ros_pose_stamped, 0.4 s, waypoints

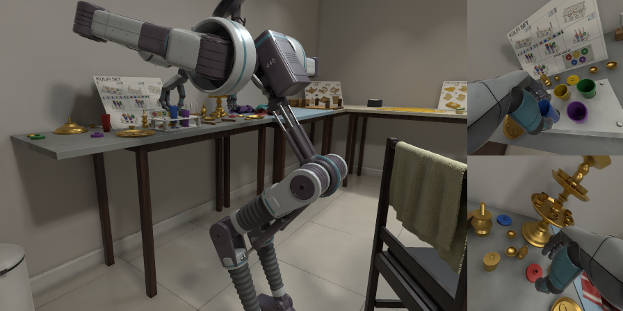R 722 -692 893, 1 -1 -100, 83 -56 2, 60, tips 21 18 153, 34 98 154, 9 98 155. L 583 -39 933, 1 0 -100, -92 -39 -1, 32, tips 21 -31 153, 34 -84 154, 8 -84 154. Base. Camera -550 932 1047, 60 -77 -24, -79 -61 0
right_pose: {position: {x: 0.7219, y: -0.6921, z: 0.8928}, orientation: {x: 0.883, y: 0.469, z: 0.003, w: 0.009}}
right_gripper: {position: 0.0599}
right_thumb: {thumb_x: 0.0211, thumb_y: 0.0177, thumb_z: 0.1531}
right_index: {index_x: 0.0336, index_y: 0.0979, index_z: 0.1544}
right_middle: {middle_x: 0.0087, middle_y: 0.0981, middle_z: 0.1546}
left_pose: {position: {x: 0.5835, y: -0.0395, z: 0.9329}, orientation: {x: -0.835, y: 0.551, z: -0.003, w: 0.003}}
left_gripper: {position: 0.0324}
left_thumb: {thumb_x: 0.0209, thumb_y: -0.0313, thumb_z: 0.1526}
left_index: {index_x: 0.0341, index_y: -0.0840, index_z: 0.1543}
left_middle: {middle_x: 0.0082, middle_y: -0.0843, middle_z: 0.1539}
base: {forward: 0.0000, left: 0.0000, turn_left: 0.000}

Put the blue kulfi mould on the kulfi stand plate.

right_pose: {position: {x: 0.7216, y: -0.6923, z: 0.8926}, orientation: {x: 0.883, y: 0.469, z: 0.003, w: 0.009}}
right_gripper: {position: 0.0601}
right_thumb: {thumb_x: 0.0212, thumb_y: 0.0174, thumb_z: 0.1531}
left_pose: {position: {x: 0.5836, y: -0.0398, z: 0.9065}, orientation: {x: -0.835, y: 0.551, z: -0.003, w: 0.003}}
left_gripper: {position: 0.0179}
left_thumb: {thumb_x: 0.0241, thumb_y: -0.0566, thumb_z: 0.1452}
left_index: {index_x: 0.0319, index_y: -0.0707, index_z: 0.1511}
left_middle: {middle_x: 0.0086, middle_y: -0.0722, middle_z: 0.1503}
base: {forward: 0.0000, left: 0.0001, turn_left: 0.000}
